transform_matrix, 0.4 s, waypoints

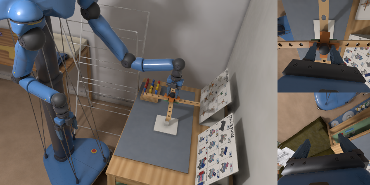R 225 -236 973, 14 -2 -99, 14 99 0, 94. L 639 283 1071, 0 -1 -100, 100 8 0, 45. Base. Camera 927 -877 2004, -32 71 -63, 88 46 7
right matrix: -0.981 0.141 0.136 0.225 0.140 0.990 -0.021 -0.236 -0.138 -0.001 -0.990 0.973; gripper: 0.094
left matrix: -0.077 0.997 -0.002 0.639 0.997 0.077 -0.011 0.283 -0.011 -0.002 -1.000 1.071; gripper: 0.045
base: 0.000 0.000 0.000

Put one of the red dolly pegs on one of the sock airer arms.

left matrix: -0.077 0.997 -0.002 0.639 0.997 0.077 -0.009 0.282 -0.009 -0.003 -1.000 1.078
